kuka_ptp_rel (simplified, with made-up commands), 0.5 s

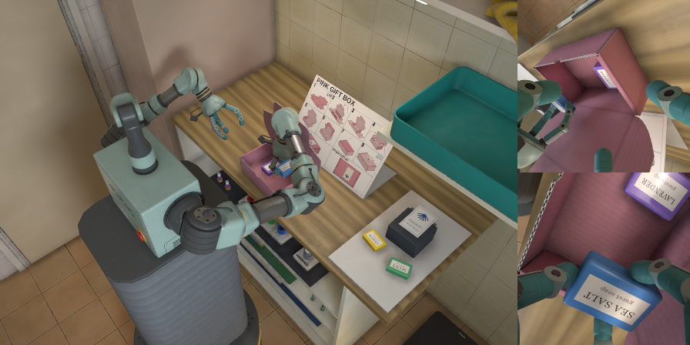R joints 68 8 -67 84 116 -135 120, 515 1 914, -1 0 -100, 100 -4 0, 52, tips 0 -33 146, 30 17 146, -31 17 146. L joints 28 49 -10 111 126 -110 -19, 456 252 966, 17 -65 -74, 6 76 -65, 82, tips 0 49 146, 42 -24 146, -42 -25 147. Torso joints 388. Base. Camera -220 -846 2191, 38 53 -76, 78 -63 -5

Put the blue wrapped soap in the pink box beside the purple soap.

R: PTP_REL {A1 -9.13, A2 -3.88, A3 3.03, A4 -7.09, A5 -16.00, A6 6.56, A7 -10.00}
R: GRIP(37.1)
L: PTP_REL {A1 0.03, A2 -0.01, A3 -0.05, A4 0.08, A5 -0.04, A6 0.01, A7 0.09}
L: GRIP(81.3)
